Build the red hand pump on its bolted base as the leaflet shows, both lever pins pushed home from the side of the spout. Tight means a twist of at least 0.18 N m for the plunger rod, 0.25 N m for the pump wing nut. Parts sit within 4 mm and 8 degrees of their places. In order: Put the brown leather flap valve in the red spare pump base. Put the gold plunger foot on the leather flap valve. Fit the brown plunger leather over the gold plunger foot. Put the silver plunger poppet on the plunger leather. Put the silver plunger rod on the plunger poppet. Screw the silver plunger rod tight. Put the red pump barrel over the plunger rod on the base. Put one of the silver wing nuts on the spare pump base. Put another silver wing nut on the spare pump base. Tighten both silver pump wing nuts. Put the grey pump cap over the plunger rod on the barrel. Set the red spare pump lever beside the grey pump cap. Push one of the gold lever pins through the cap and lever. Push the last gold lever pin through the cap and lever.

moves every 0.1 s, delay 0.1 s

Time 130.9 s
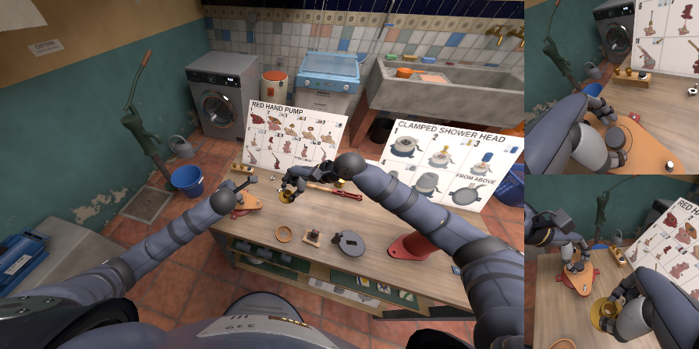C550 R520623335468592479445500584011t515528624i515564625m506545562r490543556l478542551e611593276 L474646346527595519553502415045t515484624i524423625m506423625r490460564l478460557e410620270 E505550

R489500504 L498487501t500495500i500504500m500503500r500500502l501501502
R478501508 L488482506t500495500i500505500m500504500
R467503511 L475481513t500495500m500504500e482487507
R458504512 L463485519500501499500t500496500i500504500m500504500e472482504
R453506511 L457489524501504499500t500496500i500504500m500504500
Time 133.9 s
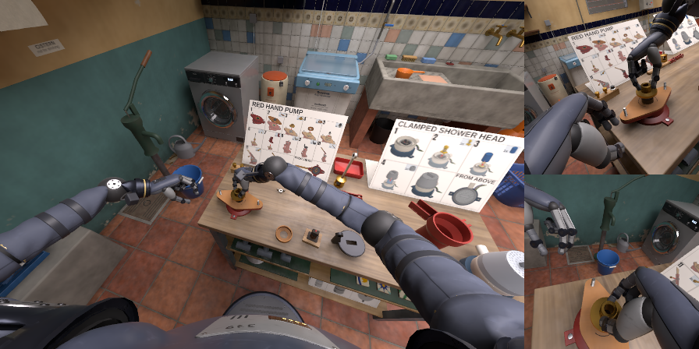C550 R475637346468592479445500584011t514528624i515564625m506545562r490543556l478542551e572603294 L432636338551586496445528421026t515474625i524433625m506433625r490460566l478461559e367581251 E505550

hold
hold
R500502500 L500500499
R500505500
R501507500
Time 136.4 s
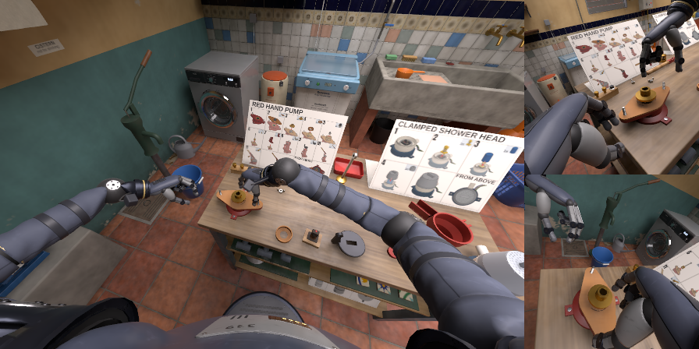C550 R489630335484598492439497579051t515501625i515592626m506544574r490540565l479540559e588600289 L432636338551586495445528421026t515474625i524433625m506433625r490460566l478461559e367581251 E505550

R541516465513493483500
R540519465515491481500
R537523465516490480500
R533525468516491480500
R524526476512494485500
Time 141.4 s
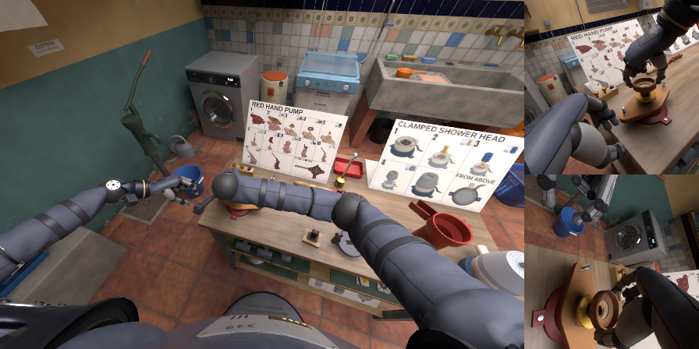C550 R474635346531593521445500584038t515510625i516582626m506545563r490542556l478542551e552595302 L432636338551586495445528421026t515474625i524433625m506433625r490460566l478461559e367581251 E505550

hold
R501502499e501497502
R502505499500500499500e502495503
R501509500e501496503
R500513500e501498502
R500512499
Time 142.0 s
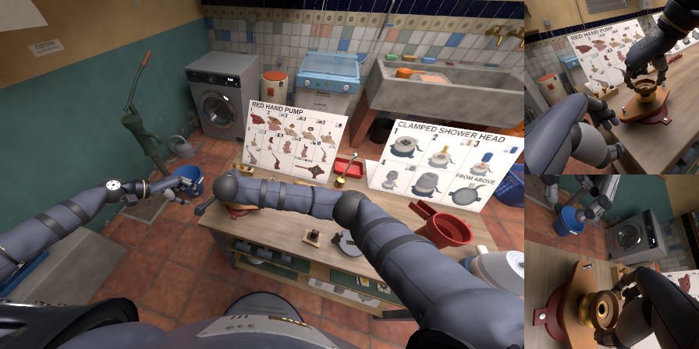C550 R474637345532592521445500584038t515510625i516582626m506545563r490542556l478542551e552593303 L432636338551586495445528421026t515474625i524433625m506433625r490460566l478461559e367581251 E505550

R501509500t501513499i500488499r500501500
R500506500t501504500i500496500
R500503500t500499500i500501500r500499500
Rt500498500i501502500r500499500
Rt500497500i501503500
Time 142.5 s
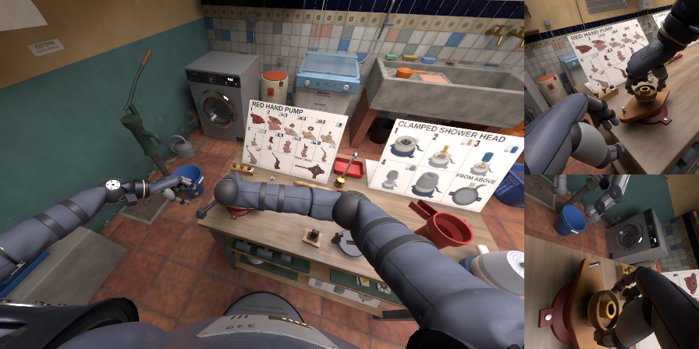C550 R474641345532592521445500584041t515508625i515584626m506545563r490542556l478542551e552594302 L432636338551586495445528421026t515474625i524433625m506433625r490460566l478461559e367581251 E505550

Rt500496500i500504500
Rt500494500i500506500m500499505r500499502l501498502
Rt500496500i499505500m500498507r500499506l501497504
Rm500498508l500498504
Rm500500506
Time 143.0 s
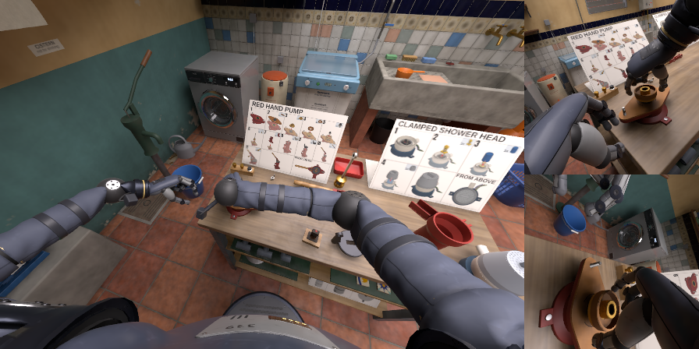C550 R474641345532592521445500584049t515503625i515590626m506543570r491540561l479540554e552594302 L432636338551586495445528421026t515474625i524433625m506433625r490460566l478461559e367581251 E505550

Rm500501504r500500502l500500502
R500499500r500500502
R500494500m500500502l500500502
R501487501500501501500t500503500i500498500m500500501r499500503l501499504
R502479507499505505500t500510500i500490500
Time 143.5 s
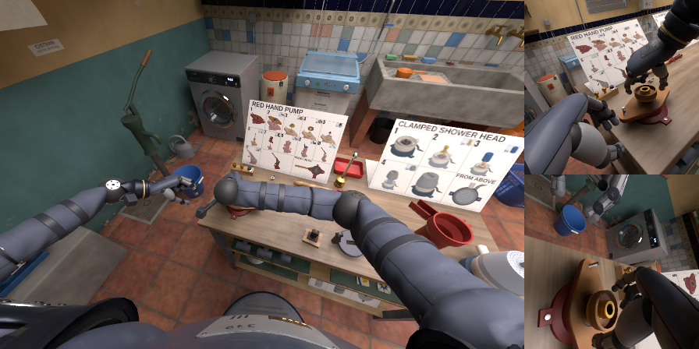C550 R474639345532593521445500584049t515503625i515591626m506543574r491541563l478540557e552594302 L432636338551586495445528421026t515474625i524433625m506433625r490460566l478461559e367581251 E505550

R504475516498510511500t500511500r500500502
R506480528497515517500t500510500i500490500
R510489539497519520500t500509500i500489500e508501499
R513496546497521522500t500509500i500489500e507502498
R514500549497521523500t500509500i500493500e504504498
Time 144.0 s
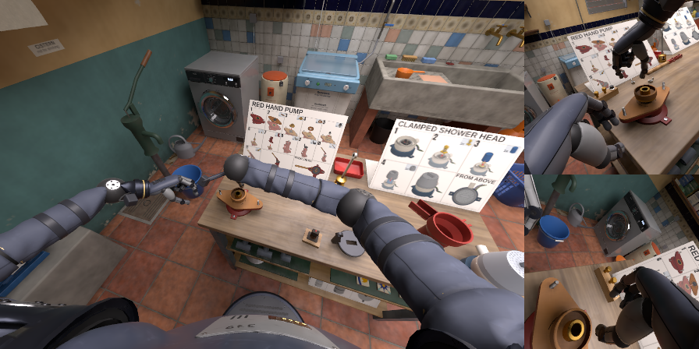C550 R476630359510599511469493595028t515517625i515575626m506543574r490540566l479539560e555593303 L432636338551586495445528421026t515474625i524433625m506433625r490460566l478461559e367581251 E505550

R515505549496521523500t500501499i500495499e501505497
R515508547496521523500t501506499i501491498m500500498r500500499l500501498
R514512542497521523500t500502500i500499500m500501500r499500500l500501500
R512517535498520522500t500502500m500500501
R509523523498515516500r500500501l500500501e497505497
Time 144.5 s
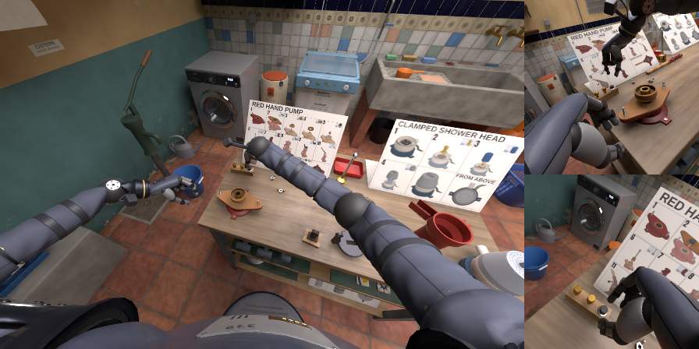C550 R483635385468594507514497599017t515524624i515568625m506544574r490540566l479539559e554596301 L432636338551586495445528421026t515474625i524433625m506433625r490460566l478461559e367581251 E505550

R505526512499509509500e500501499
R502521504500504504500
R500515500e500500500
R499508500e501496502
R500503500e502495503
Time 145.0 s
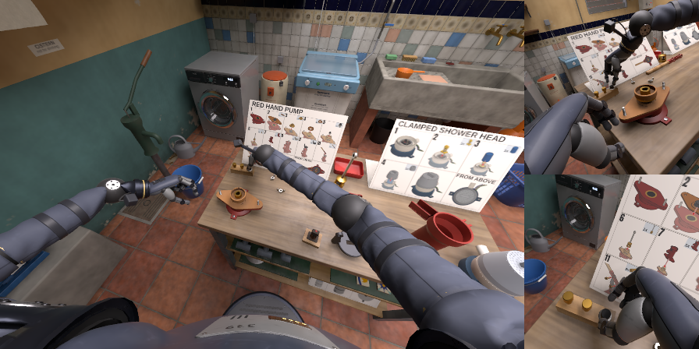C550 R484645388460591508522500598017t515524624i515569626m506543575r490540566l479539560e554596301 L432636338551586495445528421026t515474625i524433625m506433625r490460566l478461559e367581251 E505550

hold
hold
hold
R501504500
R501509500
R500511500
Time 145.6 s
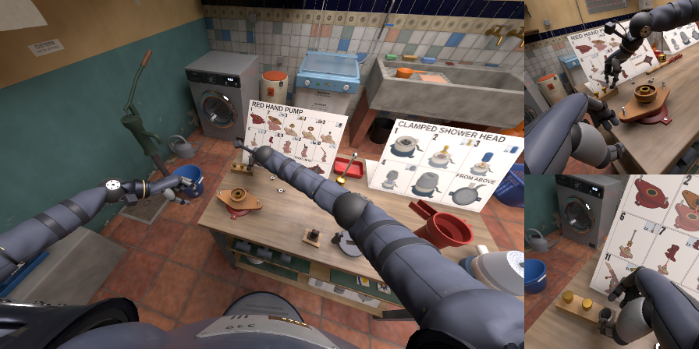C550 R484645388460591509522500598017t515524624i515569626m506543575r490540566l479539560e554595302 L432636338551586495445528421026t515474625i524433625m506433625r490460566l478461559e367581251 E505550

R499509500t500504500i500495500e499499500
R500506500i500494500e500498501
Rt500504500i500494499e500499501
Rt499504500i500494499
Ri500494500
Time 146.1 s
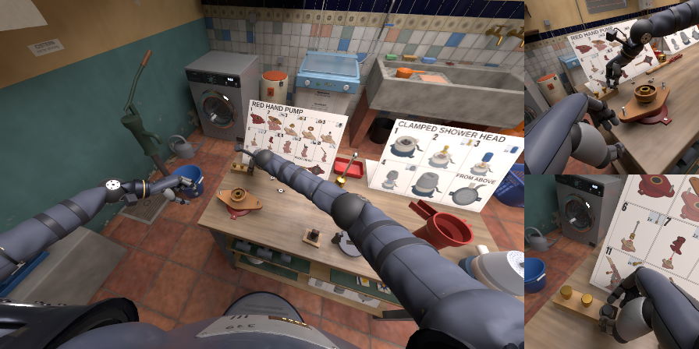C550 R484649388460591509522500598010t516528624i515563625m506543575r490540566l479539560e553595302 L432636338551586495445528421026t515474625i524433625m506433625r490460566l478461559e367581251 E505550

R500500500t499503500i500496500
Rt500504500i500496500
Rt501503499i501497499m500500499
Rt501509498i501491497m500500497r500500498l500500498
Rt502514495i503486494r500500497l501500497
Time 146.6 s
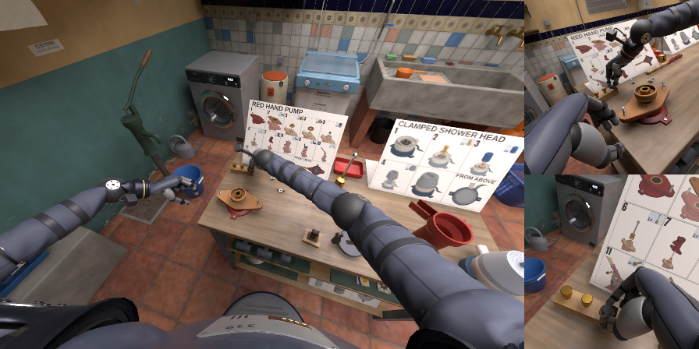C550 R484649388460591509522500598006t515531624i516559625m506543574r490541566l479539559e553595302 L432636338551586495445528421026t515474625i524433625m506433625r490460566l478461559e367581251 E505550

Rt501515495i502485494m500500497
Rt501516495m500500497r500500497l501501497
Ri502486495m500500497r500500497
R500499500m500500497l500500498
R500493500m500500497r500500497l500500498
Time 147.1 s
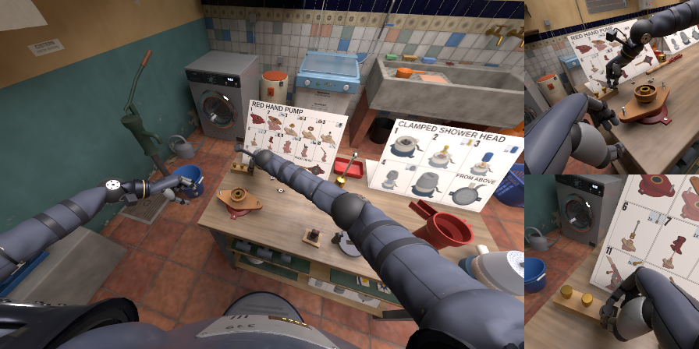C550 R484650388460591509522500598005t515531624i516558625m506544569r490540562l479540555e553595302 L432636338551586495445528421026t515474625i524433625m506433625r490460566l478461559e367581251 E505550

R500486499
R499476493t502515496m500500497r500500497l500501498
R498469485500502500500
R495468471500504500500m500500497r500501498l500501498
R491473458500505500500e516506495
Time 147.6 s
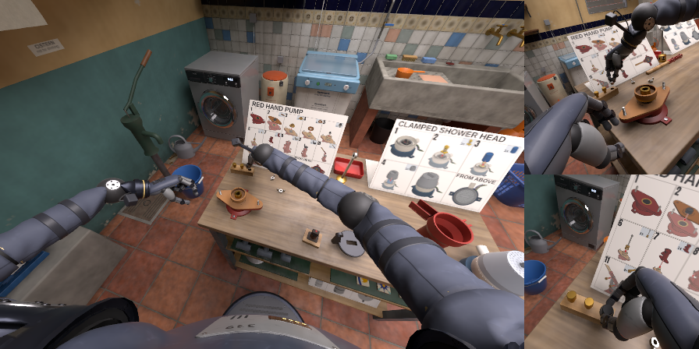C550 R483637382461591510525500597005t515532624i516559625m507544565r490541558l479541552e559595301 L432636338551586495445528421026t515474625i524433625m506433625r490460566l478461559e367581251 E505550

R489479451500507500500e511508493
R489483448499508500500m500501498r499501499l500501499e504510492
R488486447499508500500e499512492
R489489448499508500500e494512492
R490496456499508500500t503515495r500501499e490512492
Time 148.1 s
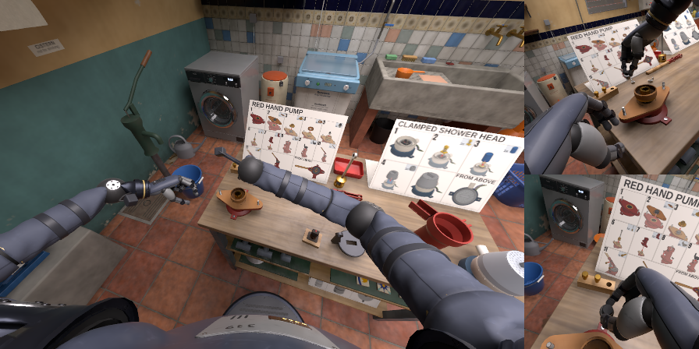C550 R477628355462591516538500593005t515532624i516559625m507545562r490542556l478542551e561601297 L432636338551586495445528421026t515474625i524433625m506433625r490460566l478461559e367581251 E505550

R493503466499508500500
R496510480499505499500
R499511492
R500509498
R500504500
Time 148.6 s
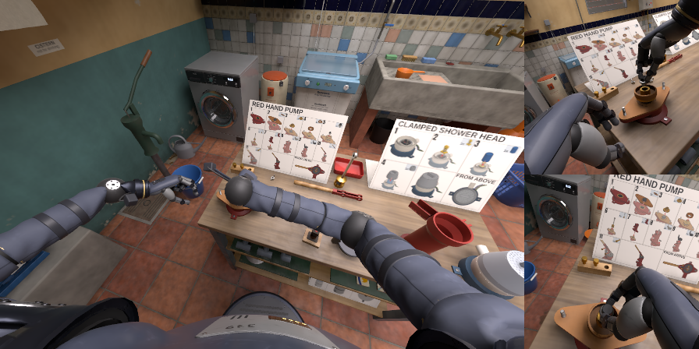C550 R475631345464591518545500589005t515532624i516559625m507545562r490543556l478542551e558605294 L432636338551586495445528421026t515474625i524433625m506433625r490460566l478461559e367581251 E505550

hold
hold
R500501500500500501500
R500503500501500501500
R501507499
R501509499
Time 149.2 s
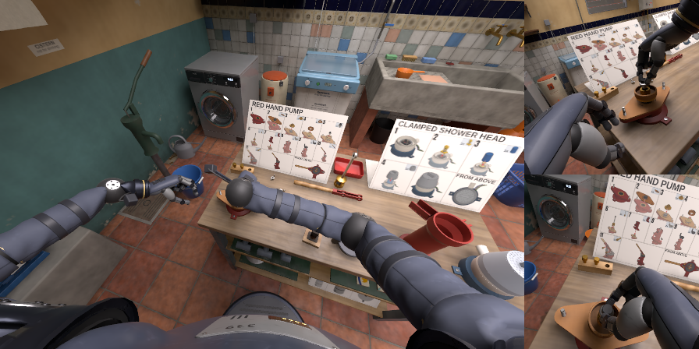C550 R475633345463591519545500589005t515532624i516559625m507545562r490543556l478542551e558606293 L432636338551586495445528421026t515474625i524433625m506433625r490460566l478461559e367581251 E505550

R500509500
R500507500t501511497i502489497
R500504500t500504499i500496499
R500502500t500499500i500501500
Rt500498500i500502500
